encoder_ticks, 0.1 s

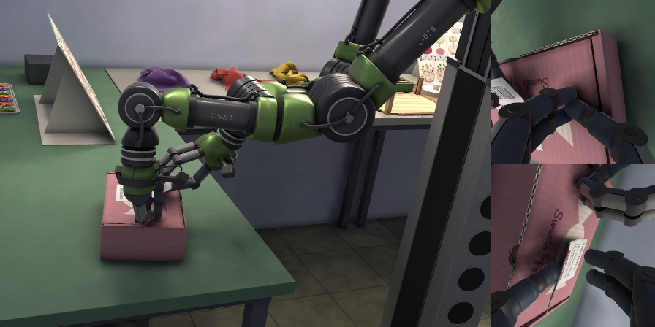R joints -40 10 88 -20 -90 16, 573 61 116, 81 11 -57, 48 42 77, 24, tips 0 -21 145, 12 20 147, -12 20 146. L joints -3 29 63 -10 -93 -107, 605 149 86, -22 -46 -86, 25 83 -50, 0, tips 0 1 143, 12 -5 147, -12 -6 146. Torso joints 688. Base. Camera 662 1207 650, -19 -90 -38, -98 16 13
1598,2164,3045,1822,1022,2234,24,0,-21,145,12,20,147,-12,20,146,2014,2379,2762,1929,990,831,0,0,1,143,12,-5,147,-12,-6,146,688,0,0,2048

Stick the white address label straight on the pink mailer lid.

1597,2169,3040,1822,1022,2235,24,0,-21,145,12,20,147,-12,20,146,2010,2383,2739,1923,1000,838,0,0,0,143,12,-1,145,-12,2,144,687,0,0,2048
